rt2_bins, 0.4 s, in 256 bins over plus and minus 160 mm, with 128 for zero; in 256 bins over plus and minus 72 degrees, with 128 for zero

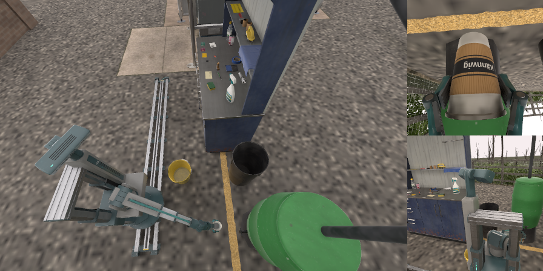R 773 -242 341, 69 -5 -73, 7 100 0, 73. Base. Camera 685 -239 2069, 2 51 -86, 100 -7 -2

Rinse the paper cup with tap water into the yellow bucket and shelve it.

0 96 149 171 128 128 127 64 128 128 128
